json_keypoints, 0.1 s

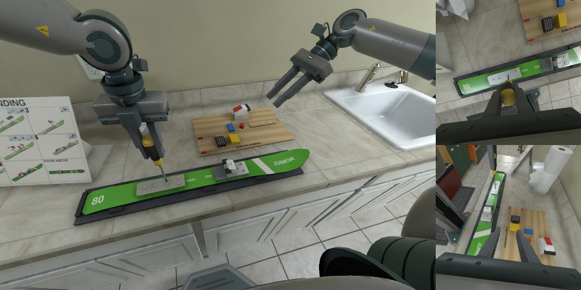R 577 -328 228, 0 66 -75, 100 -1 0, 44. L 450 79 197, 0 0 -100, -13 -99 0, 29. Base. Head -14 46. Camera 134 -21 523, 67 -16 -72, -23 -97 0
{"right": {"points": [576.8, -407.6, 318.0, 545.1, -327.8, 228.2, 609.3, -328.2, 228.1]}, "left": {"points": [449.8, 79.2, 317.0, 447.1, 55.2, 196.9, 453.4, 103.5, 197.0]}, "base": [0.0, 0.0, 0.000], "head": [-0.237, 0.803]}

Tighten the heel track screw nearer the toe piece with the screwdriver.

{"right": {"points": [576.7, -407.4, 318.1, 545.1, -327.7, 228.3, 609.3, -328.0, 228.3]}, "left": {"points": [450.4, 78.4, 314.8, 455.8, 70.5, 194.7, 445.0, 87.4, 194.8]}, "head": [-0.236, 0.800]}
